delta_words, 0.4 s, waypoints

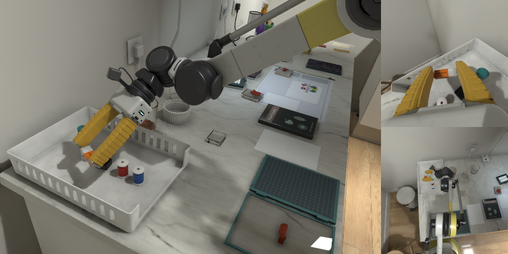R -192 416 496, -60 60 -53, -66 1 76, 59. Camera 509, 5 55 83, 100 -9 0

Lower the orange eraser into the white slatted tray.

R left 19 down 15 near 14 ccw 2 close 5
